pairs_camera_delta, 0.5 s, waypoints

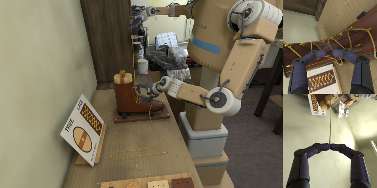R -61 -418 1042, -31 68 -67, 77 -23 -59, 0, tips 0 -7 130, 0 7 131. L -9 2 953, -58 20 79, 58 79 22, 12, tips 0 14 130, 0 -14 130. Base. Camera 642, -5 -86 -51

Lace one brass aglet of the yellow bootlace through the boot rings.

R: position x=-6 y=-78 z=+25 rotation rx=-0.1 ry=-0.1 rz=-0.1 thumb thumb_x=+0 thumb_y=+7 thumb_z=-5 index index_x=+0 index_y=-12 index_z=-9 | L: position x=-1 y=+0 z=+0 rotation rx=+0.0 ry=-0.1 rz=+0.1 grip=+1 thumb thumb_x=+0 thumb_y=+0 thumb_z=+0 index index_x=+0 index_y=+0 index_z=+0 | base forward=+0 left=+0 turn_left=+0.0
